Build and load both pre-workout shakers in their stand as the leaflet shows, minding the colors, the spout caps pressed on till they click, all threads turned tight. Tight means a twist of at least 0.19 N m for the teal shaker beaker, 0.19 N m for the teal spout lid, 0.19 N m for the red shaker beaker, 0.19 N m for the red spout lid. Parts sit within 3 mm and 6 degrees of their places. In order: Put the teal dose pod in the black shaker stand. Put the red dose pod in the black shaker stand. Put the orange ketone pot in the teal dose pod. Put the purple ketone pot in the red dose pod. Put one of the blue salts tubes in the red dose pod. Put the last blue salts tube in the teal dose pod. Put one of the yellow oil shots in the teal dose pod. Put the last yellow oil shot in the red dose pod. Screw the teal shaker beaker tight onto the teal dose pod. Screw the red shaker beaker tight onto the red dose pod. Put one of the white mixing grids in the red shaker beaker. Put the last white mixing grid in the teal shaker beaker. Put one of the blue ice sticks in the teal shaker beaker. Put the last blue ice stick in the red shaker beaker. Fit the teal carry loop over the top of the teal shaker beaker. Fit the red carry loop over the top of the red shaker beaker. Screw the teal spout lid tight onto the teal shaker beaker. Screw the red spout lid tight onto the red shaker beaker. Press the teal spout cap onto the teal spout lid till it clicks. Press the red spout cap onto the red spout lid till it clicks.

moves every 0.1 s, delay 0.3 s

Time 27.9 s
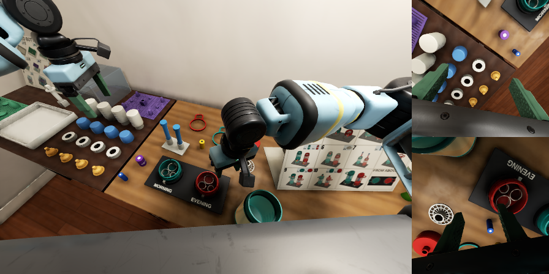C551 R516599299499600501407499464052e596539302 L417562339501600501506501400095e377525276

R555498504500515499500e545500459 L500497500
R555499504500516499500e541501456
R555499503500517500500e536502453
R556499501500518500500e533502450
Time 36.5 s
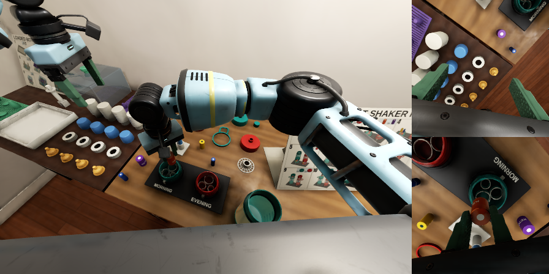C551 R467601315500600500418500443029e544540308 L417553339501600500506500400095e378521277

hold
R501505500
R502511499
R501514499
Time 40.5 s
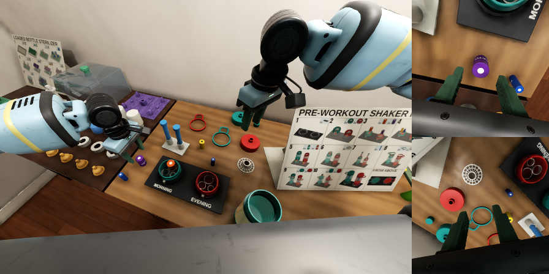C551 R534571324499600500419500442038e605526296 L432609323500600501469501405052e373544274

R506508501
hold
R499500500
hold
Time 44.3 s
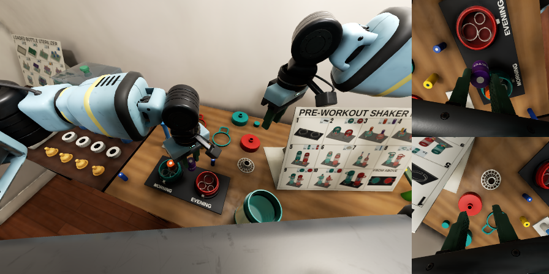C551 R548573326500600500418500442038e615529290 L488595307499600500420500440028e413538299

L505509498
hold
hold
hold
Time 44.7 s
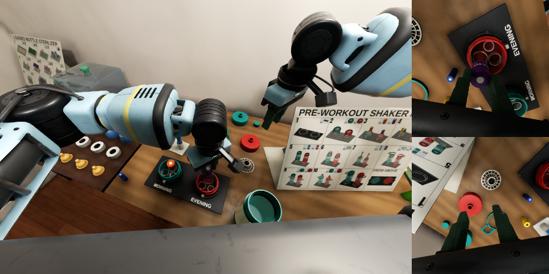C551 R548573326500600500418500442038e615529290 L500601303500600500415500448028e424542302

L499505500
L499511500499500500500
L500514500
L500513500
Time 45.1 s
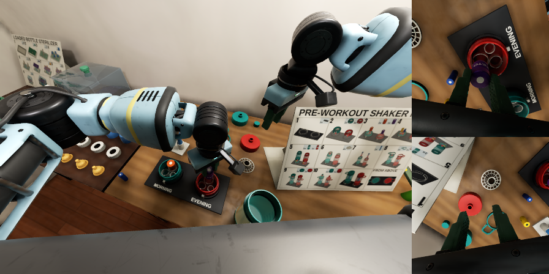C551 R548573326500600500418500442038e615529290 L500602303500600500415500448028e424543302

L500511500
L500509500e500502500
L500511500e500502500
L500513500
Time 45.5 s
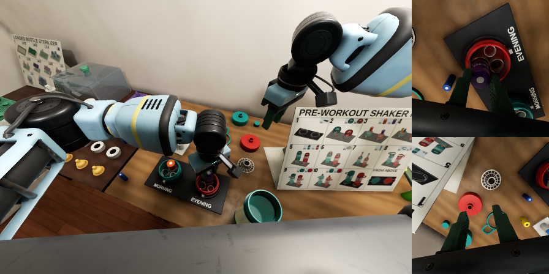C551 R548573326500600500418500442038e615529290 L500608303500600499415500448028e424546302

L500509500
hold
L500500500
hold
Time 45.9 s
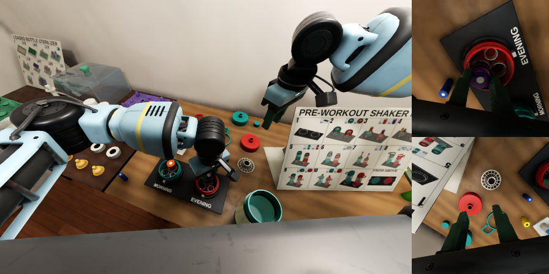C551 R548573326500600500418500442038e615529290 L500612303500600499415499448028e425548302

L500500500500500500510
L500500500500500500509
hold
hold
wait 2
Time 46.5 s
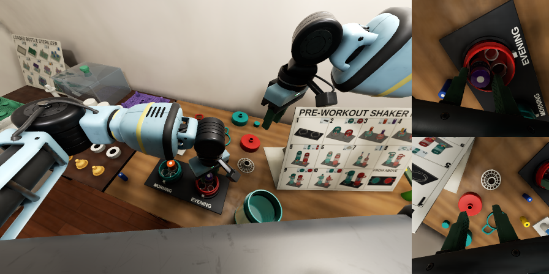C551 R548573326500600500418500442038e615529290 L500613303500600500415500448037e425548301

R500491501 L500491501
R501480501e498487499 L501483504500499500500
R503468503 L504484517500495500500
R507464508 L507490531500491500503
R516475519 L509497537500490500500
R524491528 L509502534501491500500
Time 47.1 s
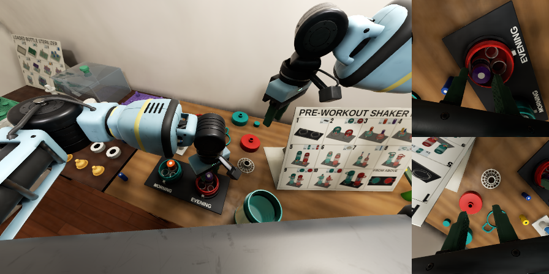C551 R548569327500600500418500442038e614526290 L500609304500600499415500447037e425546302

R528509531 L507507525501493500500
R527523529 L504508516501496500500
R524528525 L501505507
R519526520 L501501502
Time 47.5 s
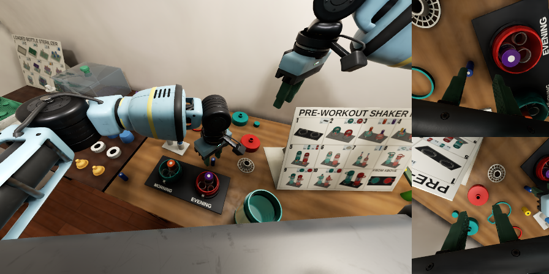C551 R554559334500600500418500442038e614523289 L504607318500600499423500436040e429546302

R513521514
R507516508e502504499
R503509504 Le500497501
hold
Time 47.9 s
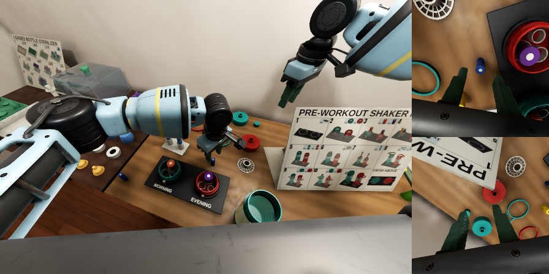C551 R565569345500600499418500442038e615529289 L505609322500600500425500433040e431547302

hold
hold
L499506499
L499512499499499500500
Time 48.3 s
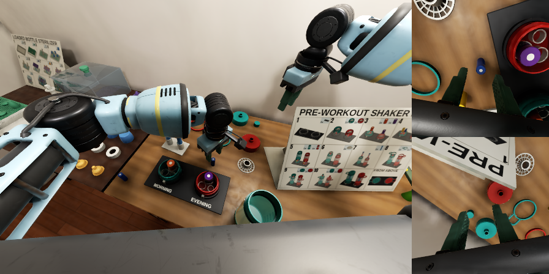C551 R567573347500600500419500442038e616529289 L505608322500600500425500433040e432546302

L500515500
L500514500500500500488
L500512499
L500508500
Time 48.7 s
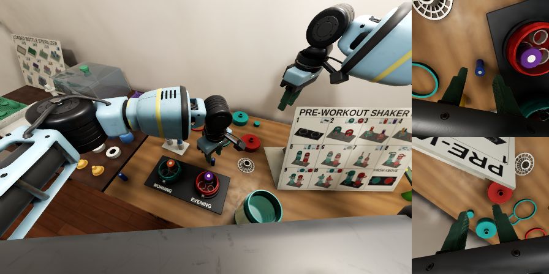C551 R567573347500600500418500442038e616529289 L505611322500600500426500433040e431548302

hold
L500502500
L500501500500500500482
L500500500
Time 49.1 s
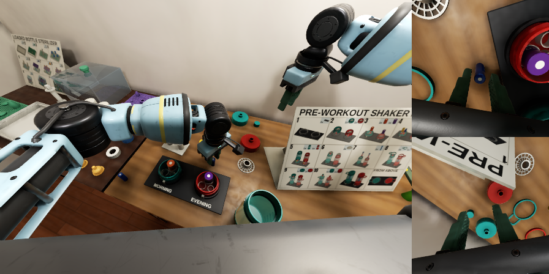C551 R567573347500600500418500442038e616529289 L505616322500600500426500433028e432551302

hold
hold
L500500500500500500493
hold
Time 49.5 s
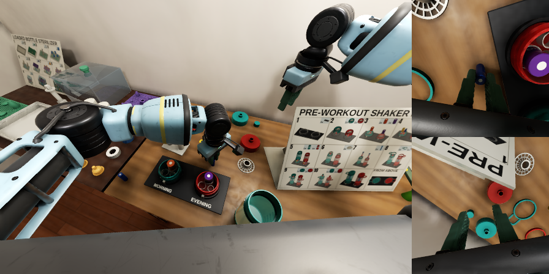C551 R567573347500600500418500442038e616529289 L505616322500600500426500433016e432551302

hold
L500491500
L500481499500502500500
L499470494500505500500e497481501
L499464487500508500500e495477501
L498464478500511500500
L496469468500512500500
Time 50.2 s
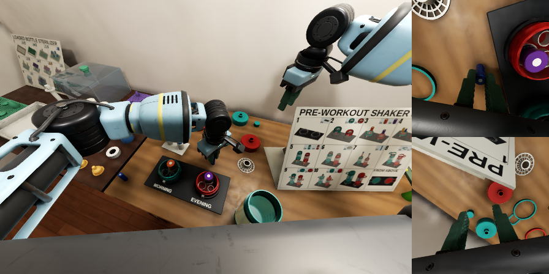C551 R567573347500600500418500442038e616529289 L505612322500600500425500434016e431549302

L495474462500513500500
L496481459500513500500
L496496463499511501500
L497509470499509501500e499502500
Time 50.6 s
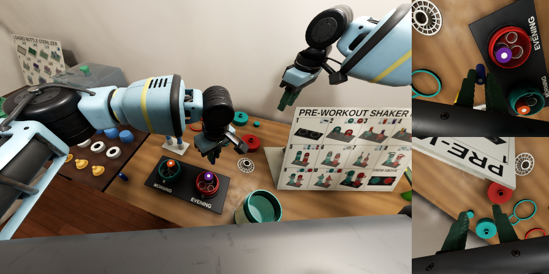C551 R567573348500600500418500442038e616529289 L504598313500600501416501446016e428541302

L498515482499506500500
L500514493500503500500
L500510498500501500500
hold
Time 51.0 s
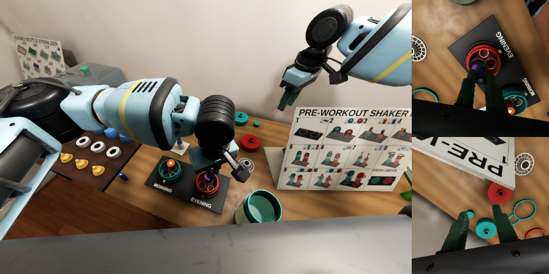C551 R567573348500600500418500442038e616530289 L502595297500600500408500461016e426539302

hold
hold
L500508500499500500500
L501516500
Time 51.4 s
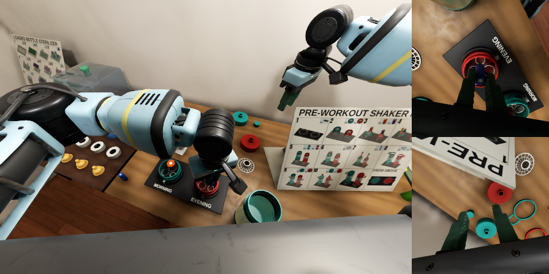C551 R567573348500600500418500442038e616530289 L502599295500600500407500464016e426541302

L501519500499500501500
L500517500
L500514500
L500511500
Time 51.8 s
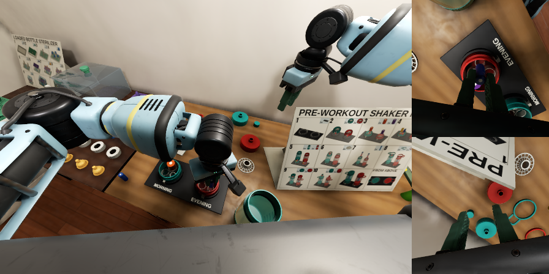C551 R567573348500600500418500442038e616529289 L502604295500600499407499464016e426543302

L500511500
L500513501
L500509500
hold
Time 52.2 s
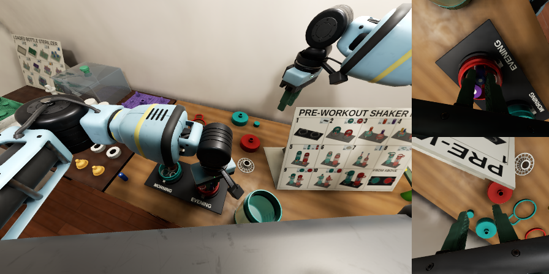C551 R567573348500600500418500442038e616529289 L502610295499600499407499464016e427547302

hold
hold
L500500501500500500510
L500500501500500500507
L500500500
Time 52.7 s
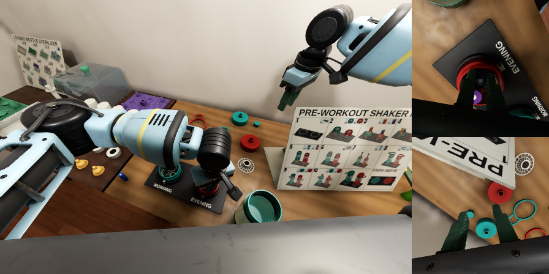C551 R567573348500600500418500442038e616529289 L502613295499600499407499464016e427549302

hold
hold
hold
L500491500
L497481501500499500506
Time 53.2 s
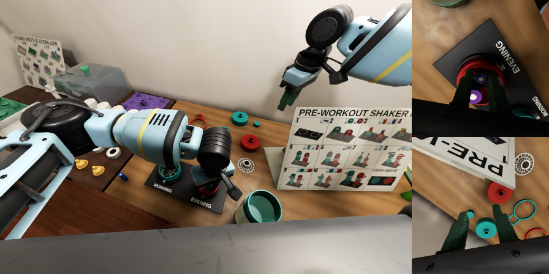C551 R567573348500600500418500442038e616529289 L502613295499600499407499464023e427549302

L484476502500496500500e482483499
L469477504500493500507e467483496
L458483506500491500500e457488491
L452489507500490500504e452492487
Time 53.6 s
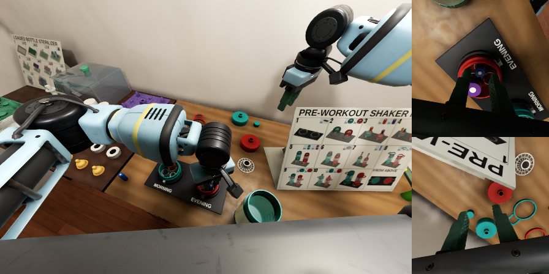C551 R567573348500600500418500442038e615529289 L501607295499600499407499462029e426547302

L451493507500488500500e451494483
L451496507500487500500
L451497507500487500500
L451499506500487500500
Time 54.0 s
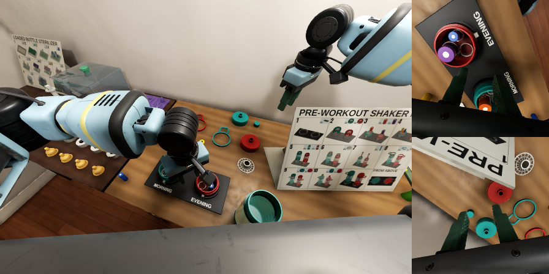C551 R567573348500600500418500442038e616529289 L485601297500600499412499452039e409541298

L451500507500486501500
L450501507500486501500e461497467
L450502507500487500500e464497465
L451503507500487500500
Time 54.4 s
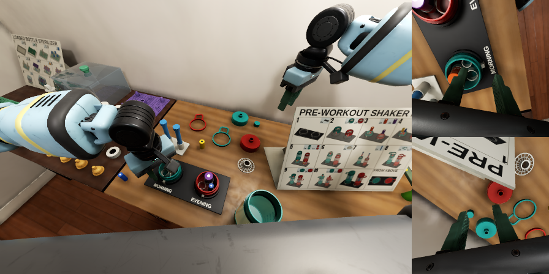C551 R567573347500600500418500442038e616529289 L461599300501600500426500433039e388540287

L451506507500488501500
L452507507501489501500
L457512506500491500500
L465515505500493500500
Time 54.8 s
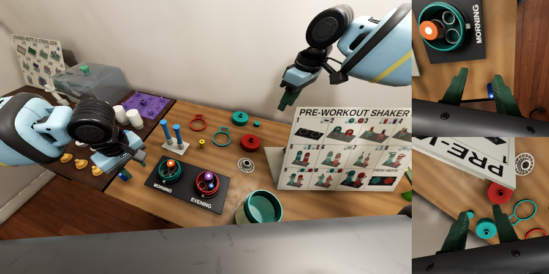C551 R567573347500600500418500442038e616529289 L439600303501600500441500419039e372540272

L478517503500495501500
L489515501500497501500
L496509501
hold
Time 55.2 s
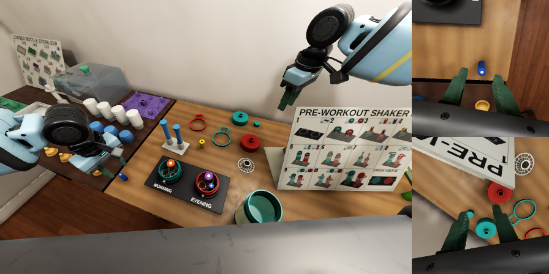C551 R567573347500600500418500442038e616529289 L422606306501600500451501413039e363542259

hold
hold
hold
hold
L501500500
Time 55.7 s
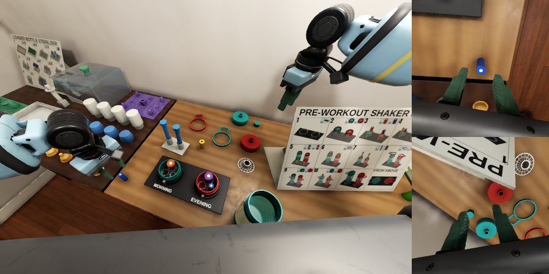C551 R567573347500600500418500442038e616529289 L420609306500600500453500412039e362544257

hold
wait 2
L500505499e499498499
L500510499
L499513500
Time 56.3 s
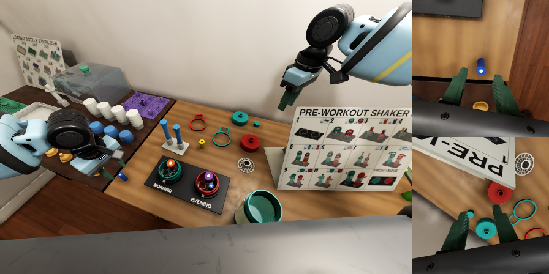C551 R567573347500600500418500442038e616529289 L420609306500600500453500412039e362544257

L499515500500500500489
L500512499
L500508499
L500504500
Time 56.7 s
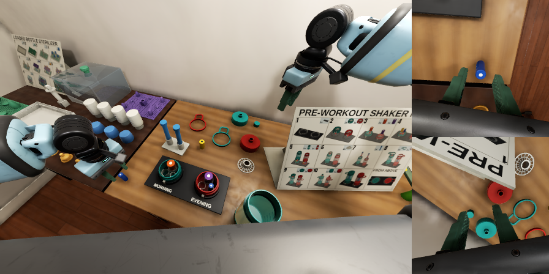C551 R567573348500600500418500442038e616529289 L420614306500600500453500412039e362545258

hold
hold
L500500500500500500482
hold
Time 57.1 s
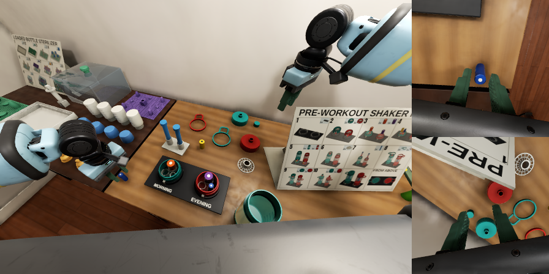C551 R567573347500600500418500442038e616529289 L420617306500600500453500412028e362546258

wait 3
L500500500500500500493
hold
hold
L501491500
L503482500500501500500
L513474500500504500500
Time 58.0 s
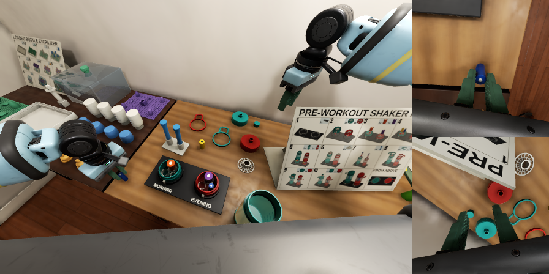C551 R567573347500600500418500442038e616529289 L420617306500600500453500412016e362546258

L524472501500508500500
L535474502500511500500e515489526
L542479502500512500500e522490533
L546484501500513500500e525492535
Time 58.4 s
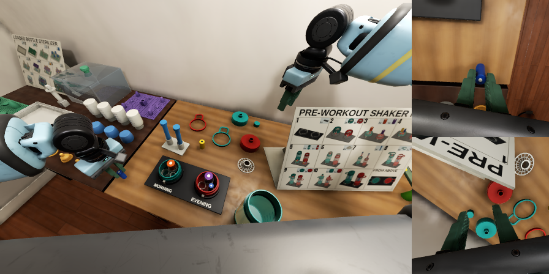C551 R567573348500600500418500442038e616529289 L423610306500600500451500413016e363544259

L547487501500513500500
L547489501500513500500
L546491502500513499500
L542496501500511499500
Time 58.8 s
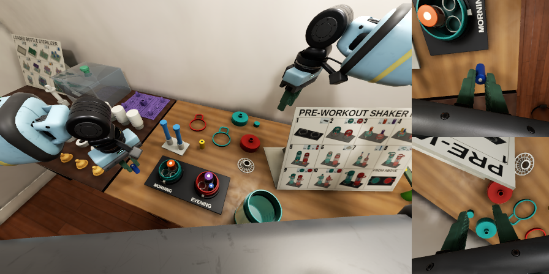C551 R567573347500600500418500442038e616529289 L440600306500600501436500423016e372540272

L535500501500508500500e529498522
L525505501500505500500
L514508501500503500500
L506506500
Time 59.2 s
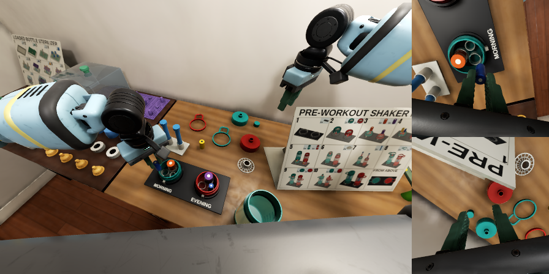C551 R567573347500600500418500442038e616529289 L459597307500600500423500437016e386539286

hold
hold
hold
hold
